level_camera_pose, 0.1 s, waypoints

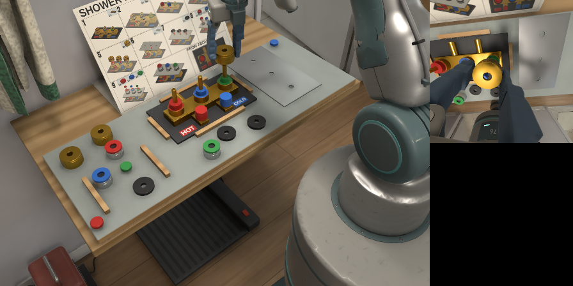R 27 614 902, 1 100 -1, 96 0 27, 51. Camera 773, -3 73 68, 100 4 0
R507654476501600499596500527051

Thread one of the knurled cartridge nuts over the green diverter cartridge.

R507660476500600500596500528040
